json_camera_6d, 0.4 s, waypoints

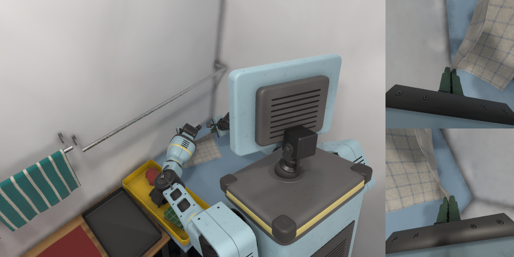R 120 13 1416, -33 25 91, -34 -93 13, 2. L -70 64 1353, -25 22 94, 32 94 -13, 2. Base. Camera 1099, 2 -72 -70
{"right": {"position": [0.120, 0.013, 1.416], "rotation": [-0.880, 0.266, -0.393, -0.340, -0.931, 0.132], "gripper": 0.002}, "left": {"position": [-0.070, 0.064, 1.353], "rotation": [0.913, -0.269, 0.306, 0.321, 0.938, -0.133], "gripper": 0.002}, "base": [0.000, 0.000, 0.000]}

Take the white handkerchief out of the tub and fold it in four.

{"right": {"position": [0.138, 0.093, 1.395], "rotation": [-0.897, 0.240, -0.371, -0.312, -0.939, 0.146], "gripper": 0.003}, "left": {"position": [-0.056, 0.140, 1.339], "rotation": [0.916, -0.234, 0.327, 0.305, 0.934, -0.186], "gripper": 0.003}, "base": [0.000, 0.000, 0.000]}
